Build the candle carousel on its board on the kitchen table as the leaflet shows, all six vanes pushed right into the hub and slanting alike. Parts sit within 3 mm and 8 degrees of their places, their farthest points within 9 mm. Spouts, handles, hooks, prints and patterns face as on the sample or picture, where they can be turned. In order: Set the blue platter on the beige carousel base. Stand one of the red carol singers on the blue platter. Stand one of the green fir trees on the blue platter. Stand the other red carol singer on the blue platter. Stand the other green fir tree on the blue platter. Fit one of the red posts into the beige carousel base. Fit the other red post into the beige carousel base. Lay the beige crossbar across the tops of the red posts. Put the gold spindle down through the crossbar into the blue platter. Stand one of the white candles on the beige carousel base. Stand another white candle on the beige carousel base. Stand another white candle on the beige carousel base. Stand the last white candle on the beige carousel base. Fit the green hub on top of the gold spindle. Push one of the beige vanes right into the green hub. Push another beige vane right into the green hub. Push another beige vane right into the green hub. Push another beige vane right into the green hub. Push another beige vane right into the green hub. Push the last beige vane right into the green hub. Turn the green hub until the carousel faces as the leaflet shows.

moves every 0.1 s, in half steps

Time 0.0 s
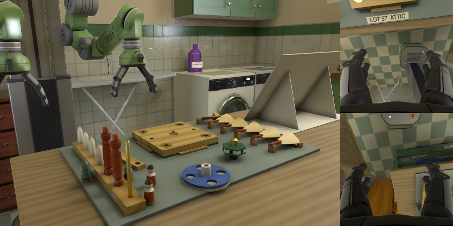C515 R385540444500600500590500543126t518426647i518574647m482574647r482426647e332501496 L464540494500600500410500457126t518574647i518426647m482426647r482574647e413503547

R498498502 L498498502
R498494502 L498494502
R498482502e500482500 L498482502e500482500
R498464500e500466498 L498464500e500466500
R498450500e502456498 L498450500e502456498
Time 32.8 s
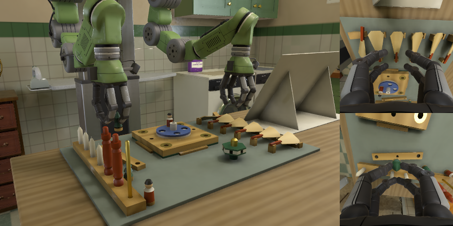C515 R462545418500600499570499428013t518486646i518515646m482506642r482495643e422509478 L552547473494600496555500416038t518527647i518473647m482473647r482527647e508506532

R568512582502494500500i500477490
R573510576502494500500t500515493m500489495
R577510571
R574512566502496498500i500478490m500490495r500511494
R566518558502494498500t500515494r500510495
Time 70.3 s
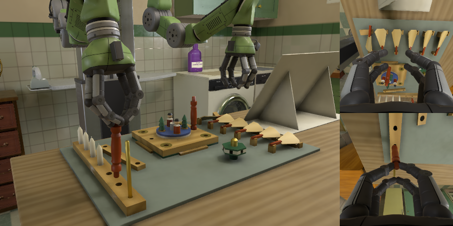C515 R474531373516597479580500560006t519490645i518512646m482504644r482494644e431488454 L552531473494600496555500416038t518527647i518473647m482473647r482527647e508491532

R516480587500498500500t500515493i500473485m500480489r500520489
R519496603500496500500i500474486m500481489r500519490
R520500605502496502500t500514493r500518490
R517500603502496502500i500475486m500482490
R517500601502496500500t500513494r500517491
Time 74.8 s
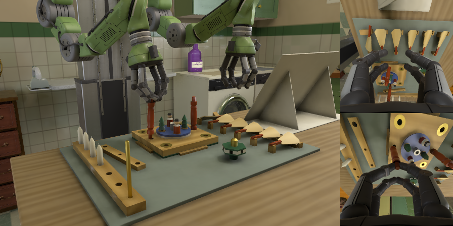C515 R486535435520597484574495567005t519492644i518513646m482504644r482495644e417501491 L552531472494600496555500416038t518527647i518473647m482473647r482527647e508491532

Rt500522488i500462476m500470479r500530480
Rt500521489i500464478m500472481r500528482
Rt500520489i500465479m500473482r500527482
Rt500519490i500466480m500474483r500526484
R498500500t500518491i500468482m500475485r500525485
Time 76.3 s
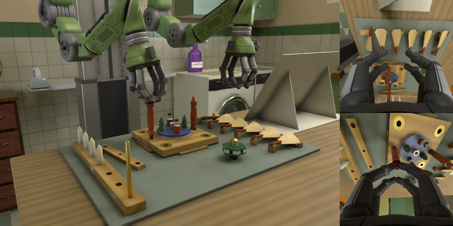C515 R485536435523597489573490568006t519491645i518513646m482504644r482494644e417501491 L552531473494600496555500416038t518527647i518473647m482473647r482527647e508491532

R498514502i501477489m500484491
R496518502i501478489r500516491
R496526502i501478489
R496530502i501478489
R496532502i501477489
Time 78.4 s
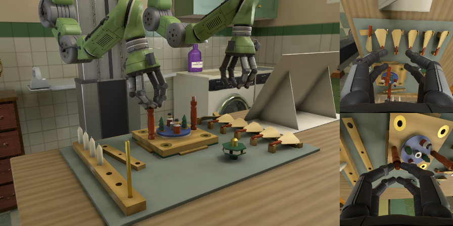C515 R485539435524597489573490568011t518489645i518516647m482507644r482492644e416502491 L552531473494600496555500416038t518527647i518473647m482473647r482527647e508491532

R498498502t500489501i500509500m500512501r500489501
Rt500483502i500512500m500517502r500484502
R498490502t500488502i500509500m500516502r500486502
R498480502i500504500m500510501r500491501
R491470495500500504500t500499500m500505500
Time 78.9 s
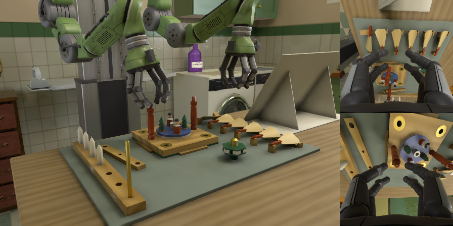C515 R485536435523597489573490568037t518474647i518526647m482524647r482476646e416502491 L552531473494600496555500416038t518527647i518473647m482473647r482527647e508491532

R478462480503500510500r500497500
R463472463503500516500
R445500447504500524500m500501500
R438524439505498528500
R443540443504498526500
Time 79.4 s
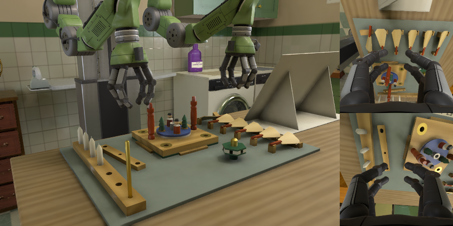C515 R472536422505600493573501568037t518474646i518526647m482526646r482473647e421496484 L552531473494600496555500416038t518527647i518473647m482473647r482527647e508491532

R454554456502500522500
R467564471501500516500
R478568484499500510500e503516494
R487568491499500506500e500516500
R494566499
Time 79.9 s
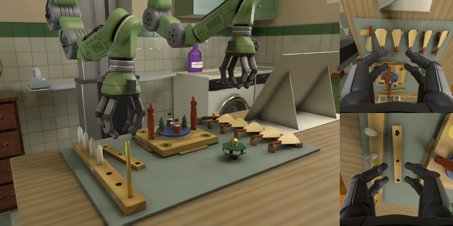C515 R465554416493600495573509568037t518474646i518526647m482526646r482473647e423498480 L552531473494600496555500416038t518527647i518473647m482473647r482527647e508491532

R498564500
R500554500
R498538502
R498520502
R498508502
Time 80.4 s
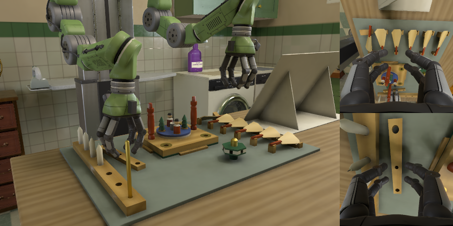C515 R465565415493600494573509568037t518474646i518526647m482526646r482473647e422502480 L552531473494600496555500416038t518527647i518473647m482473647r482527647e508491532

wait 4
R498498502
hold
hold
R498506502500498500500
R500514502
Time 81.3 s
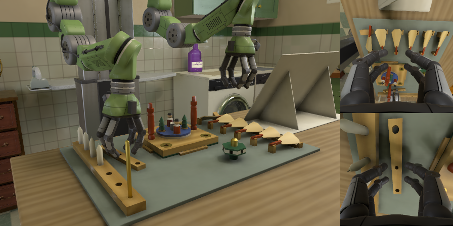C515 R465565416493600494572509569037t518474646i518526647m482526646r482473647e422503481 L552531473494600496555500416038t518527647i518473647m482473647r482527647e508491532

R500516502
R500514500
R498510500
R498504502
hold
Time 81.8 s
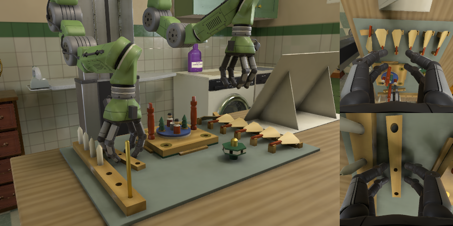C515 R466568416494600494572509569036t518474646i518525646m482526646r482473647e422503480 L552531473494600496555500416038t518527647i518473647m482473647r482527647e508491532

Rm500501501
Rt500503500i500498501m500499501r500503500
Rt500508500i500493501m500493501r500508500
Rt500503499i500495499m500496499r500505499
Rt500514495i500478492m500478492r500521492
Rt500526488i500461480m500463481r500536481
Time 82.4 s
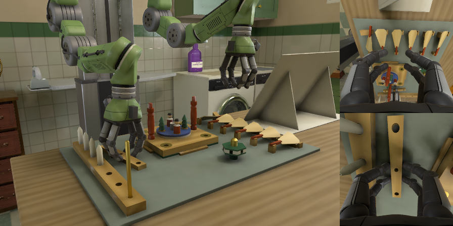C515 R466569416494600494572509569022t518481645i518519645m482519645r482481645e422504480 L552531473494600496555500416038t518527647i518473647m482473647r482527647e508491532

Rt500533483i500456472m500456472r500544472
Rt500531483
hold
R498496502r500542473
R498486500
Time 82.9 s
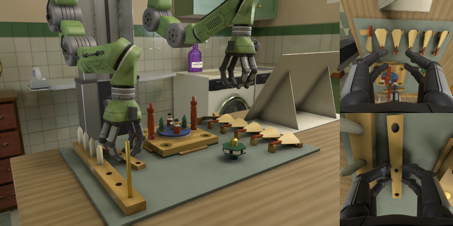C515 R465569416493600494572509569019t518483645i518517644m482517644r482483644e422504481 L552531473494600496555500416038t518527647i518473647m482473647r482527647e508491532

R498472500
R500448502
R502422504500496500500
R507406509500488500500
R516402519500480500500
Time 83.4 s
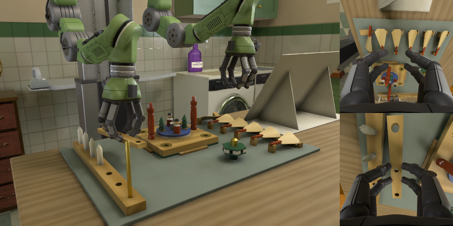C515 R466553416494600493569509572019t518483645i518517644m482517644r482483644e422499481 L552531473494600496555500416038t518527647i518473647m482473647r482527647e508491532

R529410530500468500500
R540424541502456500500
R544444546502450500500
R546462546502448502500
R546474546500446502500
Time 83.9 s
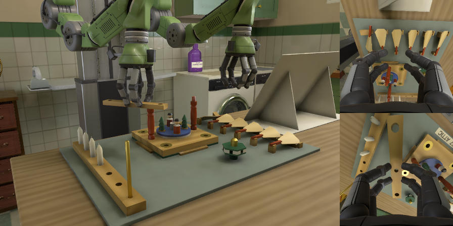C515 R477534427497600492536509593019t518483645i518517644m482517644r482483644e424491483 L552531473494600496555500416038t518527647i518473647m482473647r482527647e508491532

R547478548500446500500
R545480548502448498500
R545480548502448498500e511480507 Le502502498
R547480548500446500500
R547480548500446500500
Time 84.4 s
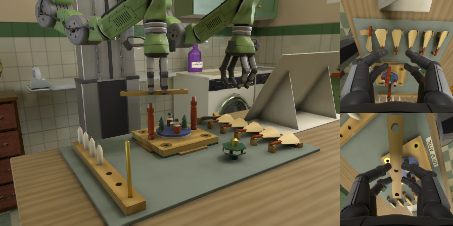C515 R490529440501600491485509599019t518483645i518517644m482517644r482483644e427486486 L552531473494600496555500416038t518527647i518473647m482473647r482527647e508491532

R546480546502448500500
R544484544502450498500
R534510537500458498500
R524532526500470500500
R511536515500484500500
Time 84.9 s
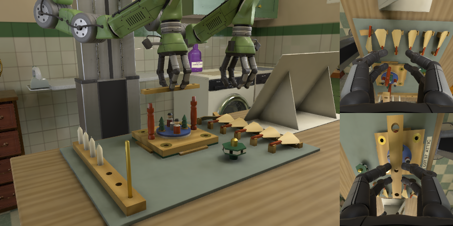C515 R501530450504600493446508584019t518483645i518517644m482517644r482483644e431486487 L552531473494600496555500416038t518527647i518473647m482473647r482527647e508491532

R503528506
R496516502
R496504500
hold
hold
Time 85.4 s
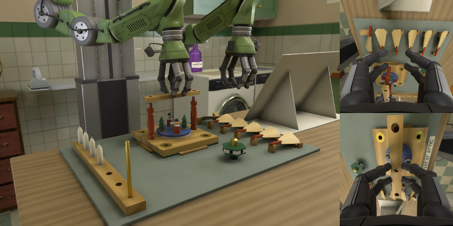C515 R501534451504600493445509583019t518483645i518517644m482517644r482483644e430488488 L552531473494600496555500416038t518527647i518473647m482473647r482527647e508491532

R498504500502500500500
R498510500502502502500
R498512500
R498512500
R496514500
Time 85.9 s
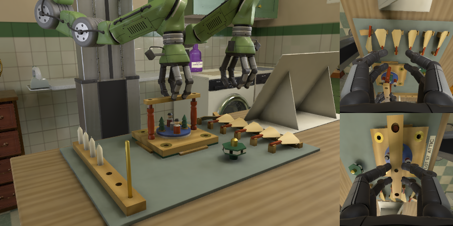C515 R501537450503600494445507583019t518483645i518517644m482517644r482483644e431489487 L552531473494600496555500416038t518527647i518473647m482473647r482527647e508491532

R496516500
R496520502
R496520500
R496520500
R494524501
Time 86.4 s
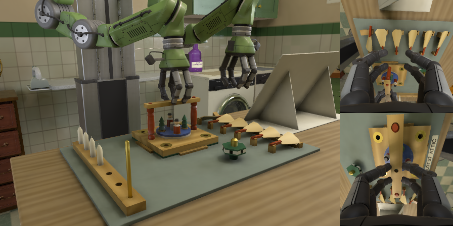C515 R501540450504600493445508583018t518483645i518518644m482517644r482483644e430490488 L552531473494600496555500416038t518527647i518473647m482473647r482527647e508491532

R494524501
hold
R496512500
R496504500
R496502502
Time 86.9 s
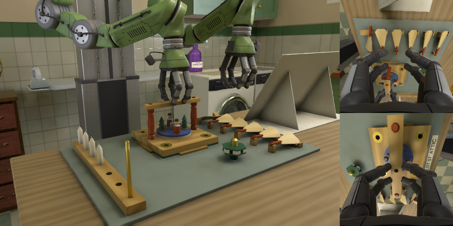C515 R501540450504600493445507583018t518483645i518518644m482517644r482483644e431490488 L552531473494600496555500416038t518527647i518473647m482473647r482527647e508492532

hold
hold
hold
Rt500516494i500476490m500476490r500524490
R498502500t500501500i500499500m500499500r500501500
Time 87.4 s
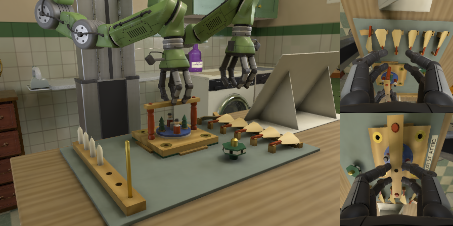C515 R501540451504600493445508583019t518483645i518518645m482518645r482482645e430490488 L552531473494600496555500416038t518527647i518473647m482473647r482527647e508491532

Rt500499500i500501500m500501500r500499500
Rt500499500i500501500m500501500r500499500
Rt500498500i500501500m500501500r500499500
Rt500498500i500501500m500501500r500498500
R496498502t500496500i500503500m500503500r500497500
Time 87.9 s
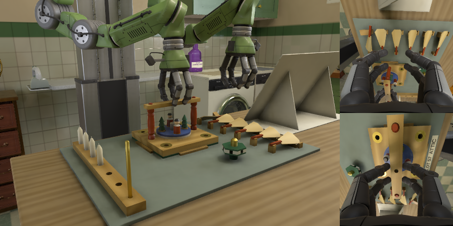C515 R501540450503600494445507583026t518479645i518521645m482521645r482479645e430490488 L552531473494600496555500416038t518527647i518473647m482473647r482527647e508491532

R496492502t500498500
R498482500t500497500i500503500m500503500r500497500
R498474496500502500500t500497501i500504501m500504501r500496501
R492466477504514498500t500496501r500496501
R486464451505528493500i500503501m500503501
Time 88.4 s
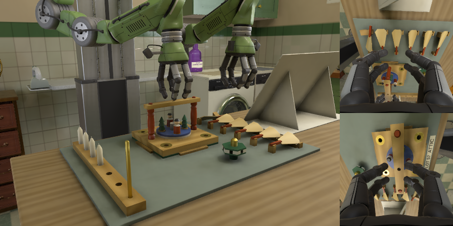C515 R500534447505600495452507587036t518474646i518526646m482525646r482474646e431488487 L552531473494600496555500416038t518527647i518473647m482473647r482527647e508491532

R479478422505544491500m500502501r500498501
R473492402507556487500
R470498396507560485500t500499500
R470500396503562486500
R472500396501562486500
